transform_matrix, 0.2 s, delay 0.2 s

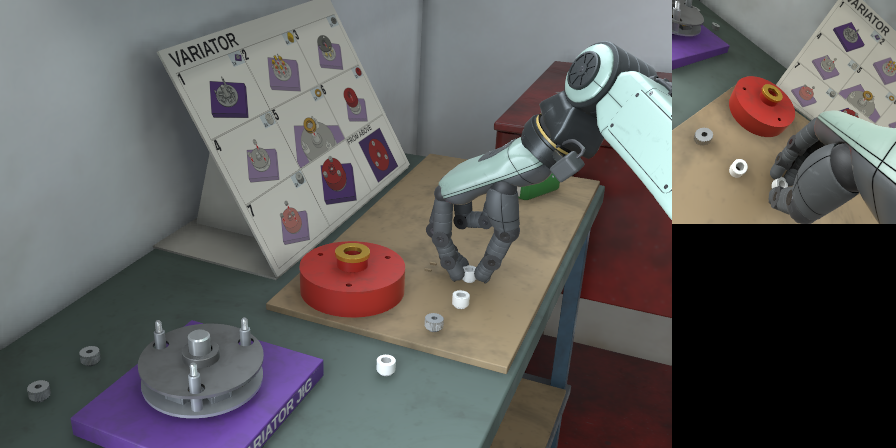R 493 -342 831, 0 0 -100, 100 0 0, 10, tips 19 42 148, 31 69 150, 8 72 150, -13 49 75. Camera 238 451 1278, 44 -79 -43, -88 -48 0
matrix: 0.005 1.000 0.001 0.493 1.000 -0.005 0.001 -0.342 0.001 0.001 -1.000 0.831; gripper: 0.010; thumb: 0.019 0.042 0.148; index: 0.031 0.069 0.150; middle: 0.008 0.072 0.150; ring: -0.013 0.049 0.075

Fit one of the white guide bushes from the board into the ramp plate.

matrix: 0.005 1.000 0.001 0.493 1.000 -0.005 0.001 -0.342 0.001 0.001 -1.000 0.835; gripper: 0.000; thumb: 0.021 0.051 0.146; index: 0.030 0.065 0.149; middle: 0.007 0.067 0.148; ring: -0.013 0.050 0.071
